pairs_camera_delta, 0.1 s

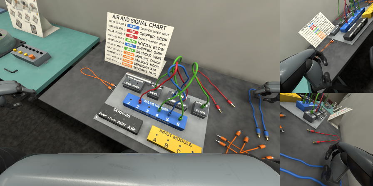R 639 30 585, 0 54 84, -82 -48 31, 7, tips 17 29 107, 25 61 108, 6 44 75, -13 41 66. L -471 38 458, 0 54 84, -65 64 -42, 10, tips 18 -28 108, 26 -65 109, 6 -44 75, -13 -40 67. Base. Head 0 57. Camera 564, 0 -54 -84

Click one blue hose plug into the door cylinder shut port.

R: position x=-1 y=+12 z=+17 thumb thumb_x=+0 thumb_y=+1 thumb_z=+0 index index_x=+0 index_y=+2 index_z=+1 middle middle_x=+0 middle_y=+0 middle_z=+0 ring ring_x=+0 ring_y=+0 ring_z=+0 | L: position x=+0 y=+0 z=+0 grip=+1 thumb thumb_x=+0 thumb_y=+0 thumb_z=+0 middle middle_x=+0 middle_y=+0 middle_z=+0 ring ring_x=+0 ring_y=+1 ring_z=+0 | base forward=+0 left=+0 turn_left=+0.0
